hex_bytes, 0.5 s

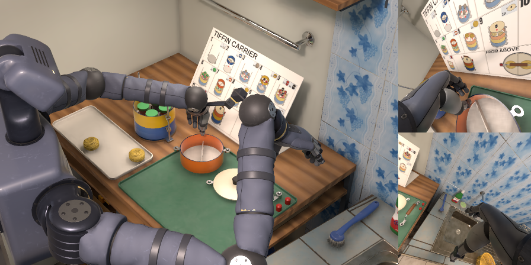R 193 940 1049, 0 100 0, 88 0 47, 96, tips 15 -12 123, 21 106 124, 4 106 125, -13 107 122, -28 104 102. L -1 1255 1575, -1 100 0, -7 0 -100, 13, tips 15 -33 124, 21 -61 125, 4 -62 125, -13 -63 122, -28 -65 109. Base. Camera 1332, -1 63 78, 100 1 0

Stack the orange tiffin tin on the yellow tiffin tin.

8008008008008008000008008008008008008008008008008008008008008008008018088F881D81B7E3D7C800800800800800800800800800800800800800800800800800800
